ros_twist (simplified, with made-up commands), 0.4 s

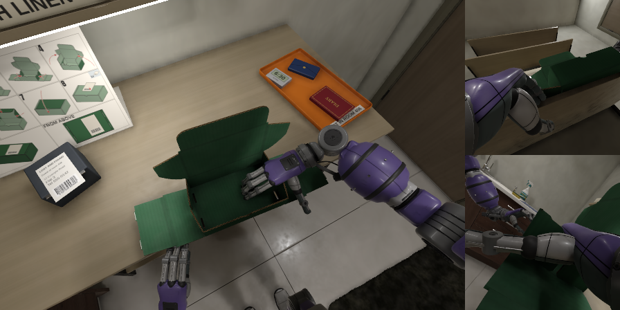R 395 -72 888, 4 50 -87, 4 87 50, 93, tips 115 -6 62, 21 103 125, 6 103 125, -13 97 121. L 348 177 868, 85 -49 -20, -18 10 -98, 42, tips 15 -18 124, 21 -76 125, 4 -74 125, -12 -72 120. Base. Camera 236 90 1500, 43 -20 -88, -45 -89 -1

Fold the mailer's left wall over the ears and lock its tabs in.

right_twist: {linear: {x: 0.000, y: 0.001, z: 0.000}, angular: {x: 0.00, y: 0.00, z: 0.00}}
right_gripper: {position: 0.093}
right_thumb: {thumb_x: 0.000, thumb_y: 0.000, thumb_z: 0.000}
right_index: {index_x: 0.003, index_y: 0.026, index_z: -0.010}
right_middle: {middle_x: -0.013, middle_y: -0.014, middle_z: 0.004}
right_ring: {ring_x: 0.000, ring_y: 0.000, ring_z: 0.000}
left_twist: {linear: {x: 0.002, y: 0.002, z: 0.040}, angular: {x: 0.03, y: 0.03, z: -0.14}}
left_gripper: {position: 0.043}
left_thumb: {thumb_x: 0.000, thumb_y: 0.000, thumb_z: 0.000}
left_index: {index_x: 0.000, index_y: 0.000, index_z: 0.000}
left_middle: {middle_x: -0.003, middle_y: 0.001, middle_z: -0.002}
left_ring: {ring_x: 0.000, ring_y: -0.001, ring_z: -0.001}
cmd_vel: {linear: {x: 0.000, y: 0.000}, angular: {z: 0.000}}
